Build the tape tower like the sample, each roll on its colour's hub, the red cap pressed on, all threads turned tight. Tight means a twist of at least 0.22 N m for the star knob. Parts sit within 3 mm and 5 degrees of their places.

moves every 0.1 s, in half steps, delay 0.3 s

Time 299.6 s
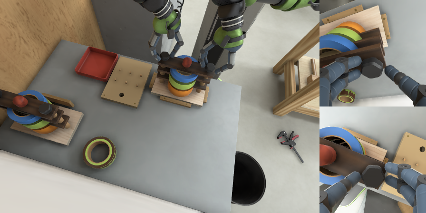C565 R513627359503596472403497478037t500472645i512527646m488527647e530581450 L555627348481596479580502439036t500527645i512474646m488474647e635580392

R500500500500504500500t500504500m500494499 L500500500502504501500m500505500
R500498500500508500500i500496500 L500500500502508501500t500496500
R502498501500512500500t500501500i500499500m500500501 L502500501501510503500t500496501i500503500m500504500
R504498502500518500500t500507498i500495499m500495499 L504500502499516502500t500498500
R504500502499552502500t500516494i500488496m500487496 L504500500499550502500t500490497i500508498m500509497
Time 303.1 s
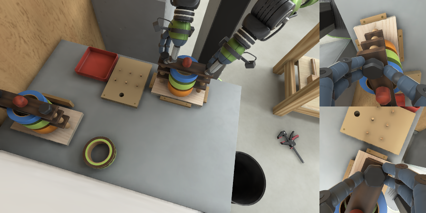C565 R514627358472596495470496595029t500477645i512524647m488524647e533580464 L555628348478596517450504413030t500526645i512479646m488478647e645576406

R497498501499364497500t500499500m500501500 L499496502497368501500
R496496500499362497500i500501500 L497498501497366501500
R496498500501362498500t500498501 L496498503498364499500i500498500m500498500
R496498503501388498500 L498498504499392497500
R498498504501430498500 L498496504501432498500
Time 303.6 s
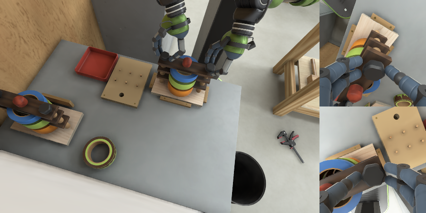C565 R514628360486596476407496537035t500474645i512526647m488526647e534581459 L555628349473596495533504406035t500528645i512476646m488475647e644578397

L501498503i500499500
hold
Li500499500
hold
hold
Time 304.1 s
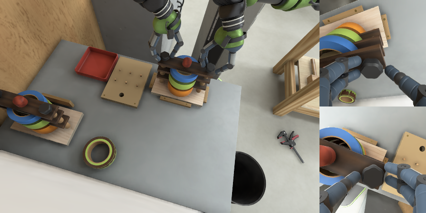C565 R513627359503596472403497478037t500472646i512526647m488527647e530581450 L555627348481596480579504439036t500528645i512474646m488474647e635580392

hold
R498500499 L498500499t500501500
R500500500 L498500499
hold
hold
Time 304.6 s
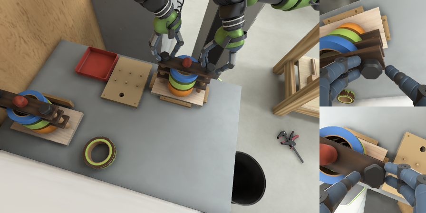C565 R513627360503596473403497478037t500472646i512527647m488527647e530581449 L555627348481596481580504439037t500528645i512473646m488474647e635580392

Rt500502500i500499500m500498500 Lm500501500
R502498501500504500500t500506500i500495500m500494500 L501498503498504499500t500496500i500504500m500505500
R501498503500508500500 L501498503498508499500
R503498504500512500500t500504499i500497499m500497499 L503498504498510499500t500496500i500504500m500505500
R504500502499518502500t500512496i500491498m500491497 L504500502500518500500t500496500i500504500
R504500500499552502500t500502499i500498500m500498499 L503500499500550500500t500494498i500504499m500505498
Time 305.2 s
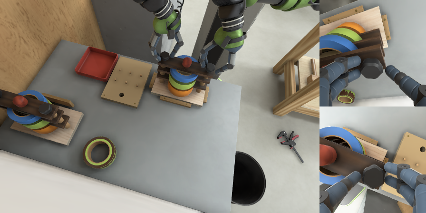C565 R513627359503596473402497479032t500475646i512524647m488524647e530581449 L555627348481596480579503439035t500527645i512475646m488476647e635580392

R504498500499588502500i500500501m500499500 L504500497500586500500t500486495i500510497m500512496
R504498500500620500500t500504499i500498499m500496499 L504498497500616500500t500486495i500510497m500512496
R505498498498630499500t500509497i500495498m500494498 L504498497499628502500t500486495i500511497m500512496
R505498498497632501500t500511497i500493498m500492498 L502498496499630502500i500510497m500512496
R504498497497630501500t500510497 L501498498497630501500t500485495i500511497m500513496
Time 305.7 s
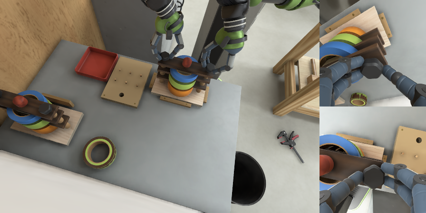C565 R513628359493596474401496513027t500477645i512522647m488522647e533581457 L554628348476596488555503417025t500521644i512479646m488479646e642579396

R502498496497626501500m500492498 L501498498497624501500t500486495i500510497
R502498496496622500500i500494498 L499498497496620503500
R502496496495596502500m500493498 L499498497496594503500
R504496497495558502500 L499496497498558504500t500487496i500508498m500511497
Rt500508498i500495498 L500496500498526504500
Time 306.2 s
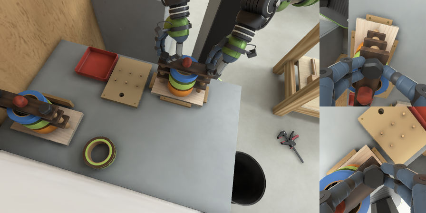C565 R513628359474596491451495587025t500478645i512521646m488521646e533580464 L554628348476596513468505406024t500522644i512481646m488480646e645577405

Rt500507498m500493498 Lm500510497
Lt500490497i500507498m500509497
L502498501t500489497m500510497
Lt500490497m500509497
Rt500505499i500496499m500495499 Lt500493498i500505498m500506498
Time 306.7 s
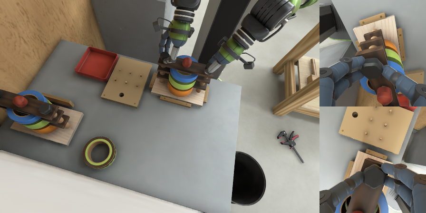C565 R513628359472596498483497599025t500479645i512522646m488522646e532580463 L554628348480596519438503422024t500522644i512480646m488480646e642577406

R502498501500496500500t500501500i500499500m500498500 L502498501500496500500t500498500i500501500m500502500
R502498501500486500500t500499500i500501500m500501500 L502498501500484500500t500501500i500499500m500499500
R503498504501454498500t500498500i500502500m500502500 L505500504501454498500t500502500i500498500m500498500
R502498505501420498500t500496500i500503500m500503500 L506500505501422498500t500503500i500497500m500497500
R501500507500394500500i500503500m500503500 L506500507500396500500t500503500i500497500m500497500
R499500506500378500500 L504498506497382501500
R497498505498370499500t500498500 L500498504497372501500t500501499
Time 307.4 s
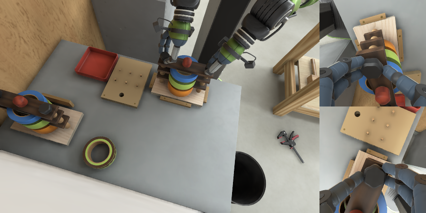C565 R514628358473596495470496595029t500477645i512524647m488524647e533580464 L554628348478596517450504414029t500524645i512478646m488478647e645577406

R498498504498364499500t500498500 L499496502497368501500
R497498501499362497500 L499498502497364501500
R496498500501362498500 L496498503497364501500t500500501i500498500m500498500
R497496501501390498500t500499500 L498498504498390499500
R498496504501432498500 Lt500501501i500498500
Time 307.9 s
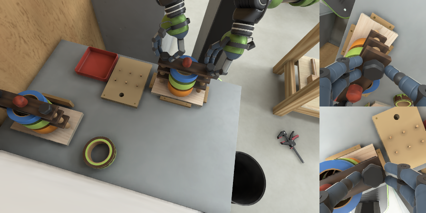C565 R514628360486596476407496537036t500473645i512526647m488526647e534581459 L555628348473596495533504406034t500527644i512476646m488475647e644578396

R501498503 L501498503501472498500
hold
hold
hold
hold
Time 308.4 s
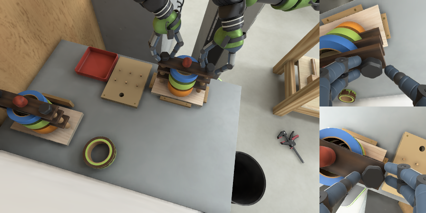C565 R513627359503596472402497479037t500472645i512526647m488526647e530581449 L555627348481596479579503439037t500527645i512474646m488473647e635580392

Rt500501500i500499500m500498500 Lm500501500
R499500502500504500500t500505500i500495500m500494500 L499500502500504500500t500496500i500505500m500506500
R501500503500506500500 L501500503500508500500
R501500503500510500500t500505500i500495500 L501498503500510500500t500496500
R503500504500518500500t500503499i500497499m500497499 L502498501500516500500m500503499
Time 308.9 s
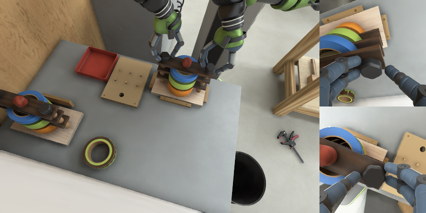C565 R513627359503596473402497479036t500472645i512526647m488526647e530581449 L555628348481596480579503439037t500528645i512474646m488474647e635580392

R504500502499550502500t500509497i500494498m500493497 L503500499500550500500t500491497i500506498m500508497
R504500500499588502500t500513495i500490497m500489496 L504500497500588500500t500490497i500507498m500509497
R505498498499618502500t500511496i500492497m500490497 L504500497500616500500t500495499i500503499m500504499
R505496498498630499500t500512497i500492498 L504498497500628500500t500495499i500504499m500505499
R505496498498632499500t500511497 L502498496499630502500t500493498i500505499m500507498
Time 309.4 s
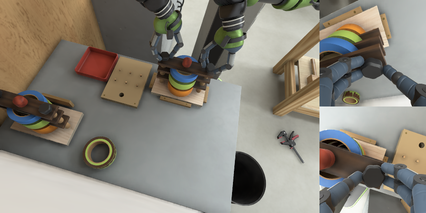C565 R513628359498596473400497496026t500477645i512521646m488521646e532581454 L554628348478596484568503426026t500522645i512479646m488479646e640579394

R504498497497630501500m500489497 L499498497499628502500t500491497i500506498m500508497
R502498496497626501500m500490497 L499498497499624502500t500490496m500508497
R502498496495620502500t500510497i500493498m500491498 L499498497498620504500t500487496i500508498m500510497
R502496496496594500500t500509497i500494498m500492498 L497498496498594504500i500507498
R502496496496558500500t500508498i500495499 L498496499498556504500t500486496i500508498m500511497
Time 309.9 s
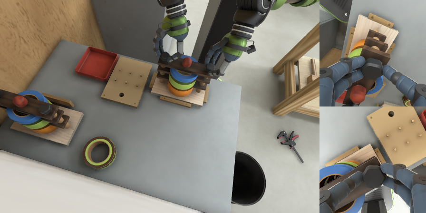C565 R513628359477596487436495577025t500478645i512520646m488520646e534580464 L554628348474596509484505401025t500522645i512480646m488480646e646577404

Rt500507498m500492498 L500496500498524504500
Lt500490497i500507498m500510497
Rt500506498m500492498 Lt500493498i500505499m500507498
Ri500495498m500493498 Lt500494498i500504499
Rt500504499i500496499m500495499 Lt500496499i500503499m500504499
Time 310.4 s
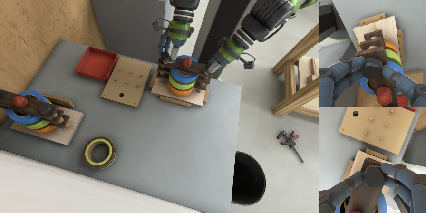C565 R513628359472596498482497598025t500478645i512521646m488521647e532580463 L554628348480596519438503421024t500521645i512480646m488480646e642577406

R502498501500496500500t500501500i500499500m500499500 L501498503500496500500t500499500i500501500m500501500
R502498501500484500500t500499500i500501500m500501500 L501498503501486498500t500501500i500499500m500499500
R503498504500452500500t500498500i500502500m500502500 L503500504501454498500t500502500i500498500m500498500
R502500505500420500500t500496500i500503500m500503500 L505500504501422498500t500503500i500496500m500497500
R501500507500394500500t500496500i500503500m500503500 L504500506500396500500t500503500i500496500m500497500
R499500506500380500500 L504498506498382499500
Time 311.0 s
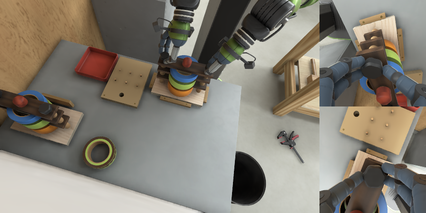C565 R514628358472596496474497597029t500477645i512523647m488523647e533580463 L554628348479596518445504417028t500524645i512479646m488478647e643577406

R497498505498370499500i500502500m500502500 L502498505497372501500
R496498503499366497500t500499500 L499498502497368501500
R497496501499362497500m500501499 L499498502497364501500
R497498501501362498500t500499500 L496496503498364499500i500499500m500499500
R497498501501390498500i500501500 L498498504498390499500m500498500
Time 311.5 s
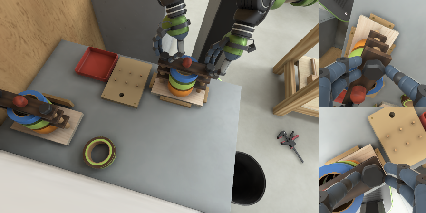C565 R513628360484596477411496545036t500473645i512526647m488526647e535580461 L555628349473596498523504403035t500527645i512475646m488475647e646577398

R498498504501432498500 L498498504499434497500t500501500i500499500
L501498503501472498500i500499500
R503498504
hold
hold
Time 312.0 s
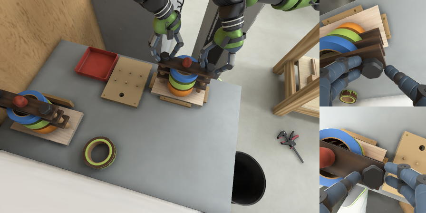C565 R513628359503596472402497479037t500472645i512527647m488527646e530581450 L554628348481596480579503439037t500527645i512474646m488473647e635580392

hold
Ri500498499 Li500501500m500502500
R499498502500504500500t500504500i500494499m500496500 L500500500500504500500t500496500i500505500m500506500
R501498503500508500500 L501500503500506500500
R501498503500512500500t500504500m500496500 L503500504499510502500t500496500i500505500
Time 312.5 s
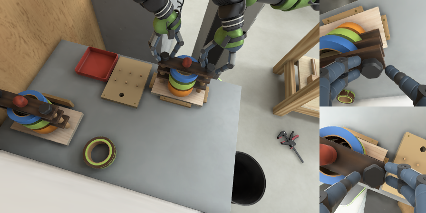C565 R513628359503596473402497478037t500472645i512527647m488527646e530581449 L555627348481596480579503439037t500528645i512474646m488473647e634580392

R504500502499518502500t500499500i500501500m500500501 L503500504499518502500i500502500m500503499
R504500500499550502500t500507498i500495499m500495499 L503500499500550500500t500492497i500506498m500508497
R505500498499588502500t500517494i500488496m500488496 L502500496500588500500t500490497i500507498m500509497
R505498498500618500500t500519493i500486495m500486495 L502500496500616500500t500490496i500508497m500509497
R504496500498630499500i500488496m500487496 L502498496499628502500t500489496i500509497m500510497
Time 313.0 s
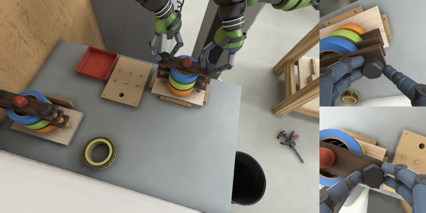C565 R513628359499596473401497490030t500476645i512522646m488523647e531581452 L554628348479596483572503431027t500523645i512479646m488479647e637580393

R504496500498630499500t500517494i500488496m500487496 L502498496497630501500t500487496i500510497m500512497
R504496497497628501500t500519493i500485496m500484495 L499498497499628502500t500486495i500510497m500512496
R504496497497624501500t500518493i500486496m500485495 L499498497499624502500t500485495i500511497m500513496
R504496497495620502500i500487496 L499498497498618504500
R504494495495596502500t500516494i500488496m500487496 L497496496496594505500t500486495i500510497
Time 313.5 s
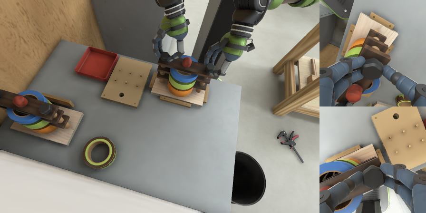C565 R513628359478596484429495570024t500479644i512519645m488521646e534580463 L554628348474596506493505400024t500522644i512481646m488480646e647577402

R504494497496558500500t500515495i500489496
Rt500514495m500488496 L500496500498524504500t500487496i500509497m500512496
R503496499 Lt500488496m500511496
Ri500490497m500489497
Rt500513496 Li500509497
